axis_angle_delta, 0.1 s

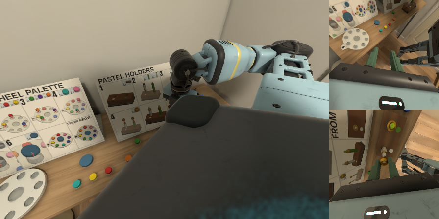R 284 -386 159, 0 0 -100, -100 -2 0, 23. L 412 296 249, 7 -77 -63, -99 -10 2, 34. Base. Head -54 46. Camera 120 -66 548, 41 -57 -72, -81 -58 0

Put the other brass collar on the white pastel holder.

right position: -0.1 -0.3 -1.2; rotation: -0.23 0.04 0.97 3.1; gripper: 0.0
left position: 0.0 0.0 0.0
base: 0.0 0.0 0.0
